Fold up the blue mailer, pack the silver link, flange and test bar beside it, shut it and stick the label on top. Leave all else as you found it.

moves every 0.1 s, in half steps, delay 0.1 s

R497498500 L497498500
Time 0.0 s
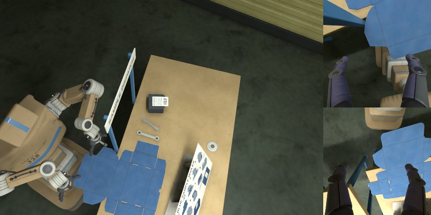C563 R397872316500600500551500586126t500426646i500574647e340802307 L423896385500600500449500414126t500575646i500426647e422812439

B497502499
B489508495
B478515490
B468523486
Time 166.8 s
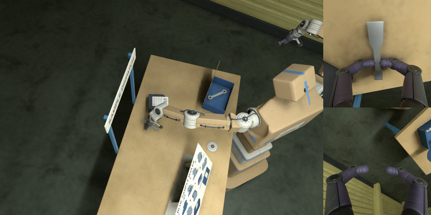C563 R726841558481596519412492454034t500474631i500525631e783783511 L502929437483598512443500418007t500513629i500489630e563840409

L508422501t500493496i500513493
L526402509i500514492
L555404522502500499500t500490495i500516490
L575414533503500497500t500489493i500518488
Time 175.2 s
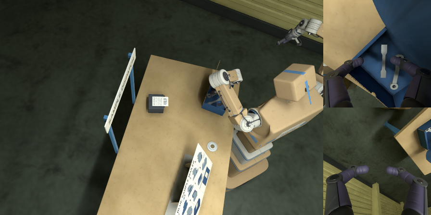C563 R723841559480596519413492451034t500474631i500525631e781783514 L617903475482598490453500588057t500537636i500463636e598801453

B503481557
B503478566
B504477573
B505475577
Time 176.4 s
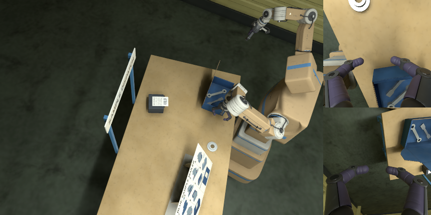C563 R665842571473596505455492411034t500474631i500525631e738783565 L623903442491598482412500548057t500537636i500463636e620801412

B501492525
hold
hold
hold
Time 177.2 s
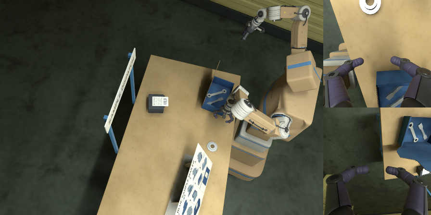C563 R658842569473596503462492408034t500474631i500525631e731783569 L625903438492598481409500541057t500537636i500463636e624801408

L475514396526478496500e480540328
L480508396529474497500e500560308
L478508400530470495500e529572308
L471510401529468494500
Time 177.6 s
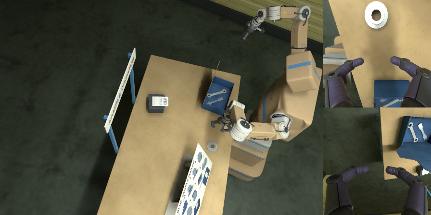C563 R658841569473596503462492408034t500474631i500525631e731783569 L620906420496600498404497527057t500537636i500463636e621809375

L465512403529470491500
L466514413526472491500
L478510443516482494500
L493502477
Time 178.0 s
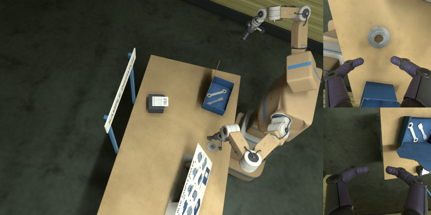C563 R658841569473596503461492408034t500474631i500525631e731783569 L614908403500599517400499508057t500537636i500463636e636824342

hold
hold
hold
hold
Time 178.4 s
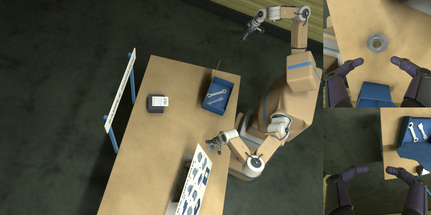C563 R658842569473596503461492408034t500474631i500525631e731783569 L612909398501598521400500502057t500537636i500463636e639827339

L504496502
hold
hold
hold
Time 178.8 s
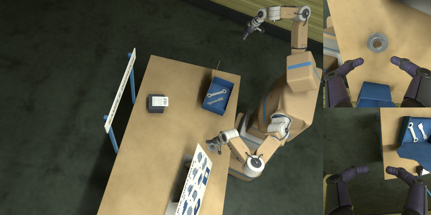C563 R658841569473596503461492408034t500474631i500525631e731783569 L613909398501598521400500502057t500537636i500463636e638826339

L503530500e493516504
L503564500e487532506
L503572497e487534509
L502560499e488530505
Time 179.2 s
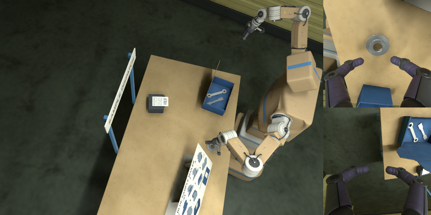C563 R658841569473596503461492408034t500474631i500525631e731783569 L613915398501598521400500502057t500537636i500463636e637830340

L503542500
L503522500
L503508500
hold
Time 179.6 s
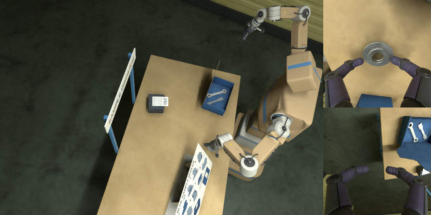C563 R658841569473596503461492408034t500474631i500525631e731783569 L613925398501598521400500502057t500537636i500463636e636834341

L503498500
hold
Lt500498497i500506494
L503500500t500489493i500512494
L503504500t500489494i500512495
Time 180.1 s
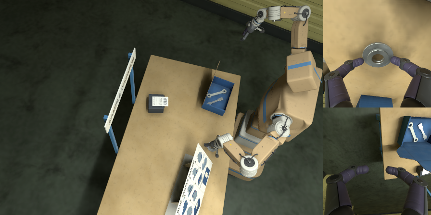C563 R658841569473596503461492408034t500474631i500525631e731783569 L613926398501598521400500502055t500536636i500465635e636834341

L500506500
L502504499t500499501i500501500
L503502500t500506504i500505498
L503502500t500502503i500509496
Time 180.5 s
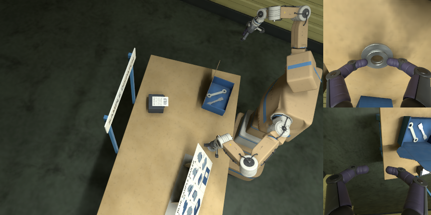C563 R658841569473596503461492408034t500474631i500525631e731783569 L612927398500598521400500502039t500528630i500473631e635835341

Lt500502503i500506498
Lt500498499i500505499
Lt500497498i500506499
hold
Lt500496498i500507499
hold
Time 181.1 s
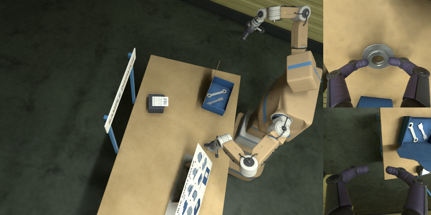C563 R658841569473596503461492408034t500474631i500525631e731783569 L613927398501598521400500502040t500531632i500475630e635835341

hold
L503496500
L503492500
L501488502
L503478503t500495497i500508497
L505452512
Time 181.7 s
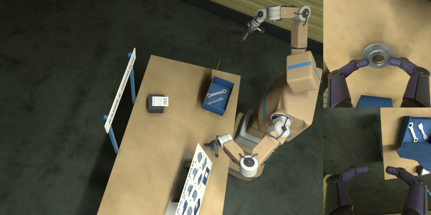C563 R658841569473596503461492408034t500474631i500525631e731783569 L613926398501598521400500502039t500531632i500475631e636834341

L509428526500502500500t500493496i500510496
L515434558500508500500
L522452591498512501500e445462568
L524466608497512500500e434460592
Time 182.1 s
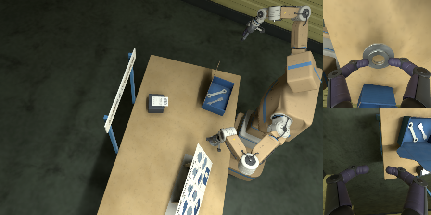C563 R658841569473596503461492408034t500474631i500525631e731783569 L615914407501598521400500505039t500531631i500475631e634831343

L525470613500514500500e440466603
L522470610500514500500e450470605
L521468611500514500500e457468607
L515468610500512500500e468470611
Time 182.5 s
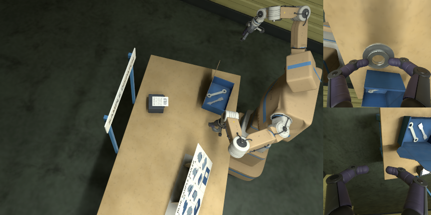C563 R658841569473596503461492408034t500474631i500525631e731783569 L619908430502598519401499515039t500531631i500475631e621823363

L514468612502512499500
L512472610503514500500
L514478612503514500500
L515484610503514500500
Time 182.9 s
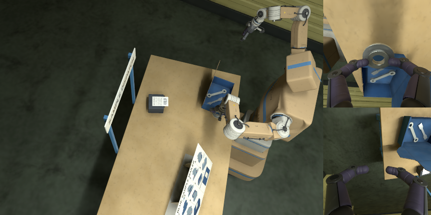C563 R658842569473596503461492408034t500474631i500525631e731783569 L622903453505598519403500525039t500531631i500475631e616817386

L519488612501514502500
L521492611501512502500
L522496610503512500500e528502610
L522500610503510500500e537500605
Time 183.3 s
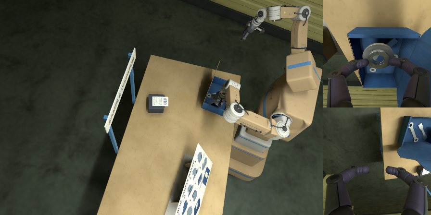C563 R658842569473596503461492408034t500474631i500525631e731783569 L625901474506598518405500533039t500531631i500475631e618817410

L521502603503508500500
L514500566
hold
hold
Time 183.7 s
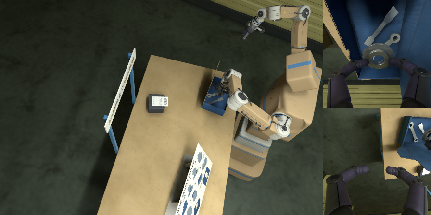C563 R658842570473596503461492408034t500474631i500525631e731783569 L629902495508598518408501538039t500531631i500475631e626817429

L499498493
hold
hold
L500498497
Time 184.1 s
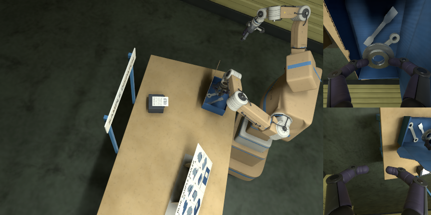C563 R658842569473596503461492408034t500474631i500525631e731783569 L629902495508598519408500538039t500531631i500475631e626817429

L498498494
hold
hold
hold
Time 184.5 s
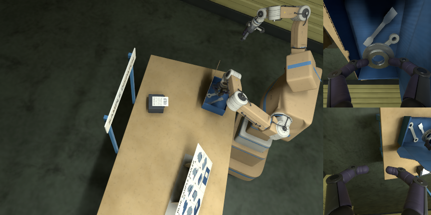C563 R658842569473596503461492408034t500474631i500525631e731783569 L628902494508598519407500538039t500531631i500475631e625817428

L507524505
L511550509
L510570505
L506572500
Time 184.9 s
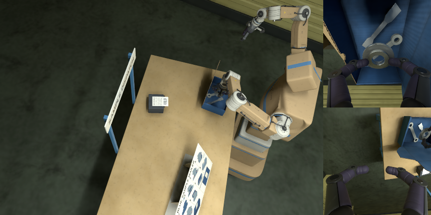C563 R658842570473596503461492408034t500474631i500525631e731783569 L629908496508598519407500538039t500531631i500475631e626821430

L502562496
L502546496
L500530497
L502520499
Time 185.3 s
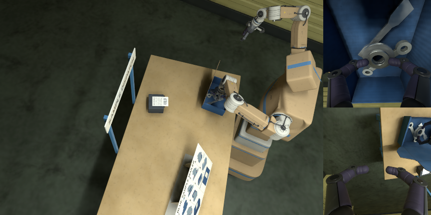C563 R658842569473596503461492408034t500474631i500525631e731783569 L630922496508598519407500538039t500531631i500475631e625830432

L502508499
hold
hold
L500498497
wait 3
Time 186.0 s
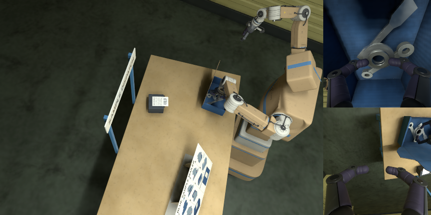C563 R658842570473596503461492408034t500474631i500525631e731783569 L630924496508598519408500538039t500531630i500475631e625832433

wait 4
R496500493500498500500 Lt500494498
R471518472496486501500t500491502i500512507 Lt500497499i500505498
R445536450490472503500t500488508i500514510 L502500496t500500501i500499500
R431546440488466505500t500488509i500513509 Lt500502503i500497500
R427548436488462508500 Lt500505507i500495500
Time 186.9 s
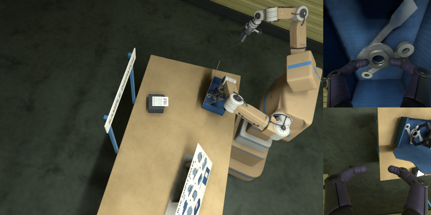C563 R652846565472596497470488405050t500467634i500534637e727785570 L630924496508598519407500538040t500531631i500475631e625832433

R427548436488464510500 L503498497t500511513i500484510
R429546437488466510500t500499501 L503494497t500512513i500486510
R430548439488466510500 L503484497i500490508
R428550440488464513500 L502472499t500510506i500498503
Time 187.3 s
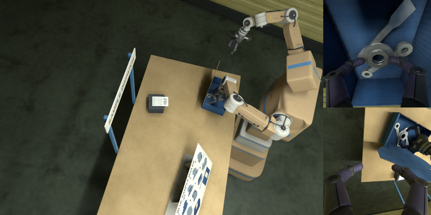C563 R637856551471594481496480402063t500461640i500541641e714791570 L630922496507598520407499538055t500533639i500462639e625831432

R427550439487464516500e441542489 L499440498t500506502
R434544441489468515500t500499500 L500406497t500500497
R459524458493480511500 L501390492502496499500t500498495
R487506482 L496392485503486497500
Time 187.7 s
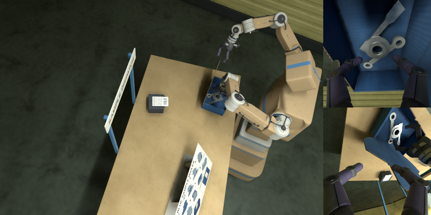C563 R622867539470589466522472407064t500460641i500541641e701799567 L629911496507598520407499538066t500543645i500460641e625824431

L480398470508466494500
R502498499 L464410452512446487500
L450428435514438483500
L444436424516436481500
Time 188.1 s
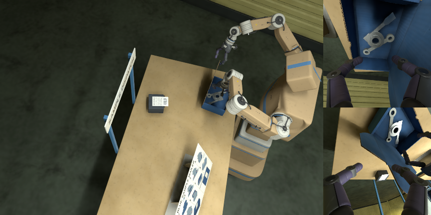C563 R620868537469588464526472408064t500459641i500541641e700801567 L625890491506596527401502516064t500541641i500460641e622814418

L445434426517436480500e481494388
L446428433517438477500e493490399
L441428445515446477500
L427434457513452478500
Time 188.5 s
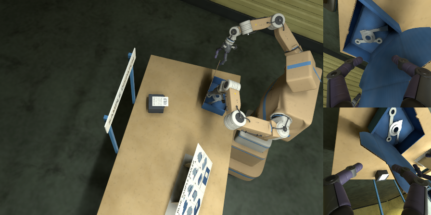C563 R619868537469588464526472408064t500459641i500541641e700800568 L613876477504591541406517472064t500541641i500460641e618812394

L413460474508472488500
L407486487503490495500
L438498495500498500500
L479500500
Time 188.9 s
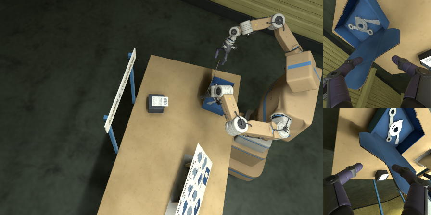C563 R619868537469588464526472408064t500459641i500541641e700801567 L595867471504588548417529453064t500541641i500460641e618811389

hold
hold
hold
hold
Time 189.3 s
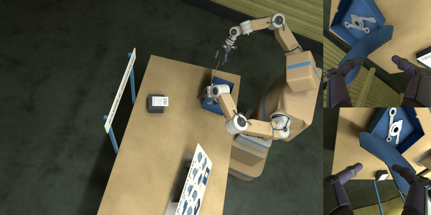C563 R620868537469588464526472408064t500459641i500541641e700800568 L592868470503588548417529453064t500541641i500460641e618811390

L503498500
R504498499 L504498502
hold
hold
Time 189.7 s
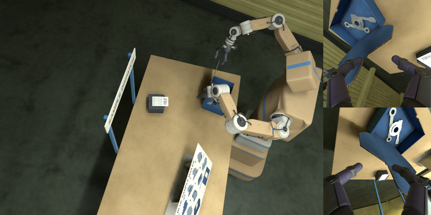C563 R619868537469588464526472408064t500459641i500541641e700801568 L592868471503588547417528453064t500541641i500460641e618811390

R503498500 L504498499
hold
R507512496501502502500 L509512498498498501500
R516538491506506500500 L520538496497492505500
R519552489507514499500 L526552496495484507500
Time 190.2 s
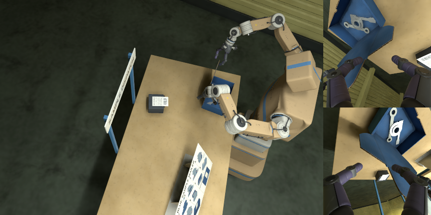C563 R620870537468588465525473407064t500459641i500541641e700801568 L593870471502588547417527451064t500541641i500460641e618812390

R515546490507522499500 L521546498495478504500
R511534491504526499500 L513534500496474501500
R505522493503528497500 L508522504496472498500
R502516493502530496500 L507518505496470498500
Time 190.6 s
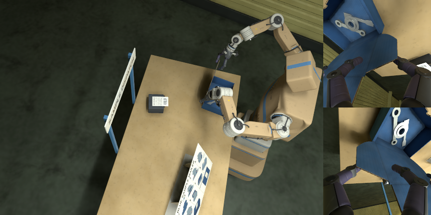C563 R623879535464590474510476403064t500459641i500540641e701804571 L596879471492590543426524437064t500541641i500460641e616817388

R502514493500528497500 L505514503496470498500
R504510492500534494500 L510510502497466497500
R509504492499542493500 L514504501496460495500e506478526
R514498488498546491500e485488476 L516500497494456492500e512462529
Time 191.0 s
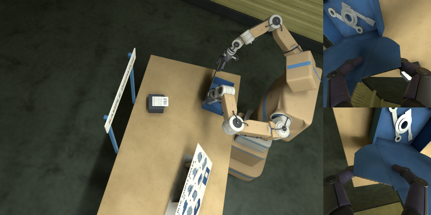C563 R622882534463591484485477404065t500459641i500541641e698805569 L597883471485591538443524421064t500541641i500460641e616818391

R514496488498546491500 L517496499495454491500e513464534
R512496487495548491500 L518494500498450491500e513470534
R513496484494548492500 L520494502499450490500e513472531
R512494480492548494500t500501500 L522494505504452489500i500499500e510480528
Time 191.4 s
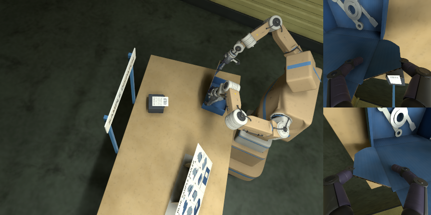C563 R625882533464593492457476413064t500459641i500540641e696803565 L600883471479593530470523408064t500541641i500461641e618811397

R512494477488548495500 L525494511505452488500e510482528
R508494472486546496500 L526494515507454489500t500499499e510484528
R505494469486542499500 L526492518508456491500e508490528
R503494463490532503500 L528492524510468494500i500497499e505498525
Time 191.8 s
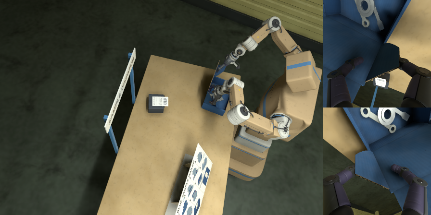C563 R626882528466594497430472434063t500459641i500539641e693803562 L604882473478594526504527404063t500541641i500462641e621806402

R503494458495516507500 L530494529508486501500t500499500i500497500
R500494453499500508500i500502500 L531496534508500506500t500498500i500497500
R494494453502488512500i500501500 L530494538508510509500
R498490479505478512500t500502500 L513486512505526512500i500500501
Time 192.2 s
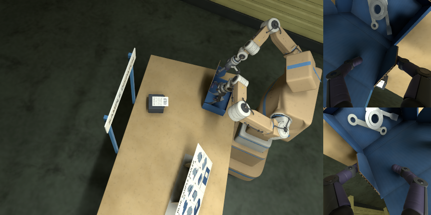C563 R626881520462592497423467445065t500458641i500540641e691802558 L609881479474592529517533407066t500542641i500459641e622805407

R510480521509468511500t500503500 L485472463497544518500t500497500i500501500
R520470551513460510500 L467452433495556522500
R522464560515456508500 L471432438494562524500t500497500
R517456551515456508500 L482426460491562526500t500499500e516470432
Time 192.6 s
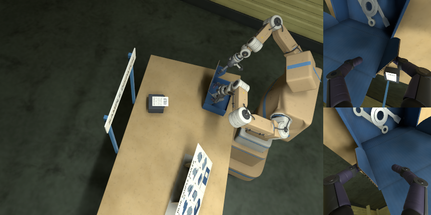C563 R628877524455589493443466425064t500460641i500540641e696801563 L607874473473588538480533408063t500539641i500460641e621804397

R511442535515456508500 L493432482489560530500t500501500
R518452521505460506500t500499500 L503444497486558536500
R534484516491468505500e553514547 L507454505484556540500
R549516514477476504500 L511462509484558543500t500501500
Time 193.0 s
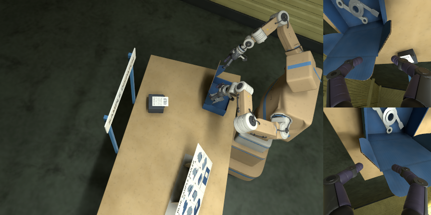C563 R631868530453587485470468410063t500460641i500540641e706799572 L605861470470585543437516424064t500540641i500460641e625798387

R556534510470482502500 L512462511485560547500
R556544507467488499500 L511460509483560548500
R556550505469488497500 L511460509483560548500
R551554501472490498500 L509460516483560548500
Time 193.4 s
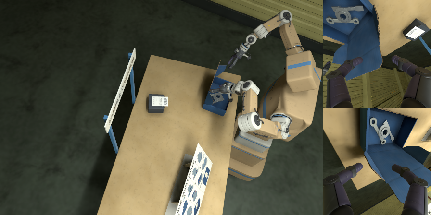C563 R642875532456581462481450415064t500460641i500540641e719810585 L607853472462579548411482458064t500540641i500460641e628793386

R544558497476492497500 L505458525485560550500
R533560493482494494500 L502460540485554550500
R527564488489496493500 L495460559485546547500
R521566485492498494500 L491462579488536542500
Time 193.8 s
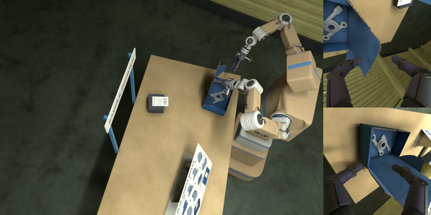C563 R650886531460576449484439423064t500460641i500540641e728822591 L607846478457571555413451495064t500540641i500460641e630790386

R517566483495500494500e483524499 L487464590490528537500
R516566481496500493500e479526497 L485468594492522533500
R516564481499500493500e477530498 L485468594493520532500e521494584
R514552486498500494500e483526499 L487474574495516525500
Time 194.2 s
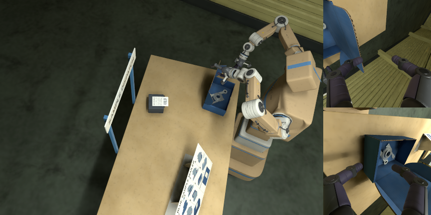C563 R654903528465576445481436425064t500460641i500540641e725829591 L604838499451563560433429520064t500540641i500460641e633788401

R508522491e492512499 L494482534499506514500
hold
hold
hold
